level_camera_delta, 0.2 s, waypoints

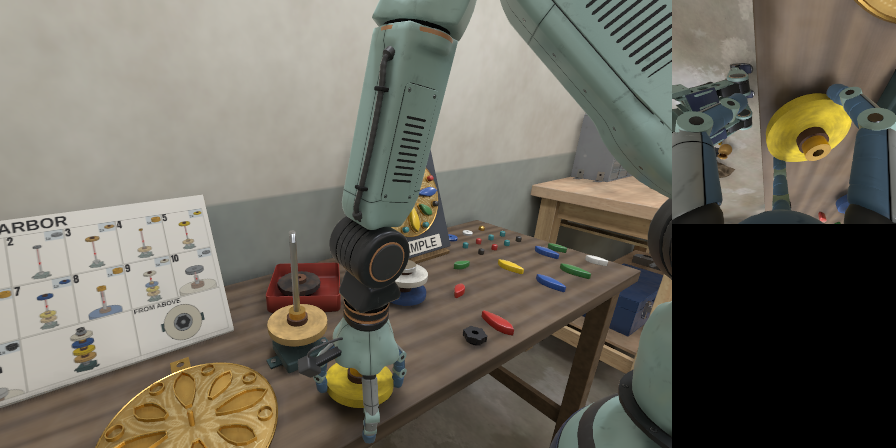R 35 410 386, -1 100 8, -8 -8 99, 106, tips 0 -55 149, 59 26 148, -58 26 148. Base. Camera 440, 0 33 94, 100 1 0

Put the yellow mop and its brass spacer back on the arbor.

R500440500510500501485t500500500i481497501m519498501 B499500500
